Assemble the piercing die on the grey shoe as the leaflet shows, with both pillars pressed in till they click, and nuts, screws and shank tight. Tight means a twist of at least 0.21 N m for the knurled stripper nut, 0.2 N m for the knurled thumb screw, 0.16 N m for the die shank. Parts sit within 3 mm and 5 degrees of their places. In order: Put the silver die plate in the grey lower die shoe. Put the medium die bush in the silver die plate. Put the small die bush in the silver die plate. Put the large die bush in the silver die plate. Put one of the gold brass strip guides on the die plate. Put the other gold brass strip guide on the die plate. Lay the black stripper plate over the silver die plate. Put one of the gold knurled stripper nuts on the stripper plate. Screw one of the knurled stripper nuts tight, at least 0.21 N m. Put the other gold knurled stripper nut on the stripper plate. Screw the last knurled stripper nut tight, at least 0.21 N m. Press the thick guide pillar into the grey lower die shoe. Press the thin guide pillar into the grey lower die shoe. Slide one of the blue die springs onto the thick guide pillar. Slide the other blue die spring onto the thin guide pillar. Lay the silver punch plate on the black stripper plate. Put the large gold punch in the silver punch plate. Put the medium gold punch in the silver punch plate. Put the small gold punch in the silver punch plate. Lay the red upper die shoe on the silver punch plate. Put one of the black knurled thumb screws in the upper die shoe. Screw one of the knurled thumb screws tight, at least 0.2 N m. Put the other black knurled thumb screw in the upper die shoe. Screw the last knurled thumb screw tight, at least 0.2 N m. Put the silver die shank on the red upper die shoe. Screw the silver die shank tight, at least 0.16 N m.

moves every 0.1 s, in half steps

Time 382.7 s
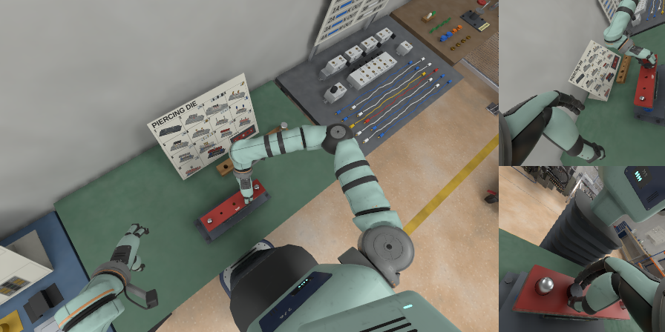C568 R514713303500600501503501400021t512522605i520556605m506556605e576643326 L447653254500600500510500401066t512500604i520421605m505421605e426614160

R504498498498606502500
R504498498500606502500t501502500i500498500m500498500e578480507
R502498500500606502500t500501500i500501500m500501500
R502496500498558502500t500499500
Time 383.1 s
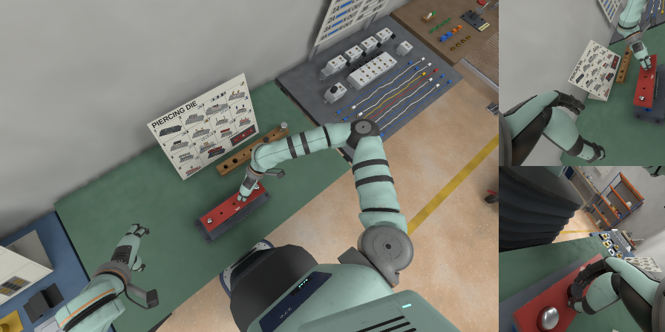C568 R514713303500600501435501424023t512521605i520557606m506557606e592638328 L447653254500600500510500401066t512500604i520421605m505421605e426614160

R502496498498472502500t500498500i500502500m500502500
R502498498498416500500t501498500i500502500m500502500e448528500
R500498498498398500500t501497500i500503500m500503500
R500498498500394500500t501496500i500503500m500504500
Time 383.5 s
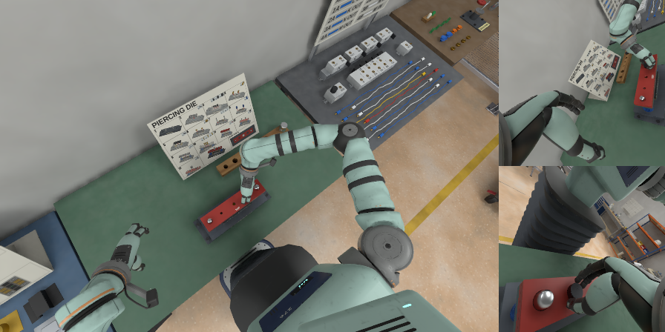C568 R514713303499600500488500401028t512519605i520560605m506559606e584642327 L447653254500600500510500401066t512500604i520421605m505421605e426614161

R502496498502394500500t500497500e412506487
R502496496502394500500
R502496496502394498500
R502498498502396498500e424492475
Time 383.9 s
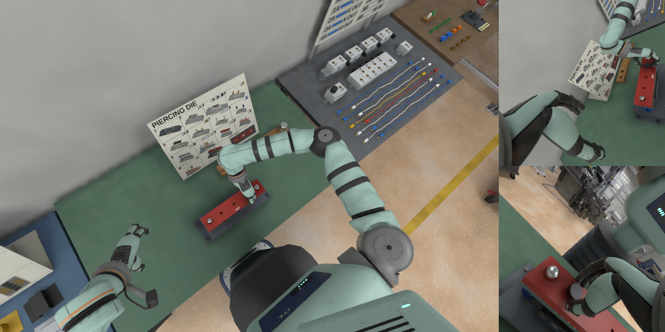C568 R514713303499600499563500423032t512517605i520561606m506562606e567644324 L447653254500600500510500401066t512500604i520421605m505421605e426614160

R502498500502396500500
R502496500502394500500
R504498500504394500500
R504498500504394500500t500507500i500494500m499494500
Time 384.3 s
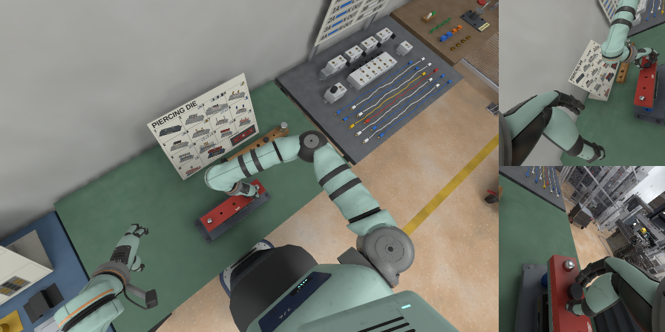C568 R514713303499600499600501491032t512517605i520561606m506562606e556643320 L447653254500600500510500401066t512500604i520421605m505421605e426614160

R504498500502394498500
R504498500502418498500t500507500i500494500m500494500
R504498500502462500500t500506500i500494500m500494500
Rt500504499i499497499m500498499
